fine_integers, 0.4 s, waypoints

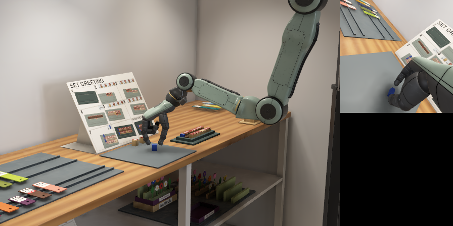R 592 -194 897, 0 0 -100, 100 -8 0, 14, tips 19 33 149, 21 80 150, 8 53 90, -13 48 80. Base. Camera 586 1801 1419, -3 -98 -20, -100 2 1
59248,-19429,89668,23055,21289,-28,1413,1888,3298,14870,2050,7972,15018,778,5271,8954,-1314,4801,7960,0,0,0

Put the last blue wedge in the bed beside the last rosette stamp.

59157,-19428,88539,23049,21274,-4,709,1888,3798,14870,2051,7457,15019,769,5267,8905,-1318,4846,7915,9,5,-5
